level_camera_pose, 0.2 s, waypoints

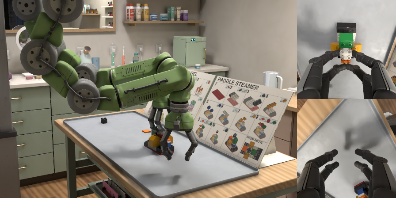R 102 449 1189, 0 100 0, -99 0 16, 42, tips 18 -29 147, 18 29 146, -18 29 147, -18 -29 146. L 62 434 1418, 0 100 0, 86 0 51, 25, tips 19 18 146, 18 -22 146, -18 -5 141, -18 5 141. Base. Camera 1348, 0 21 98, 100 0 0
R526612547500600500401500516042t500500500i500500500m500500500r500500500 L516609605500600500586500551025t500500500i500500500m500500500r500500500 B500500500

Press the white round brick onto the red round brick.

Rt500499500 L515610605500600500586500550010t500473487i501541478m500521487r500478487
